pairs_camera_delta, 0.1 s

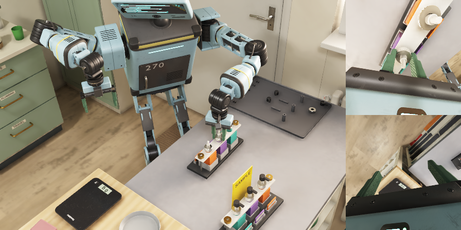R -300 -38 1721, 6 78 63, 95 -23 20, 110. L 205 96 1831, 6 77 63, -92 -20 32, 33. Base. Camera 1362, -6 -77 -63

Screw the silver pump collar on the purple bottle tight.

R: position x=+0 y=+1 z=+0 | L: position x=-1 y=+1 z=-1 rotation rx=+1.2 ry=+22.6 rz=+18.2 grip=-9
